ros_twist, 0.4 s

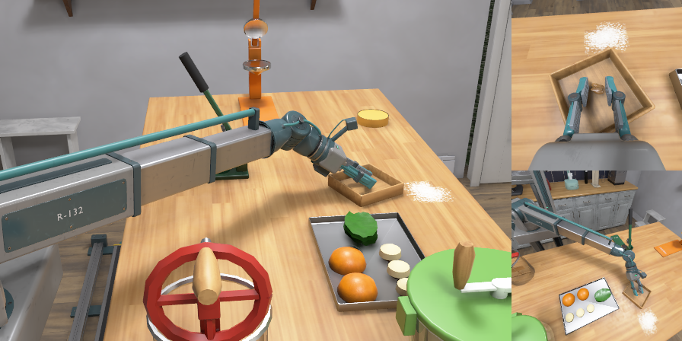R 796 548 31, 82 0 -57, 0 -100 0, 28. Camera 439 -736 689, 6 90 -44, 100 -8 -1

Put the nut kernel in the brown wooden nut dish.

twist: {linear: {x: 0.000, y: 0.002, z: -0.003}, angular: {x: 0.00, y: 0.02, z: -0.01}}
gripper: {position: 0.042}
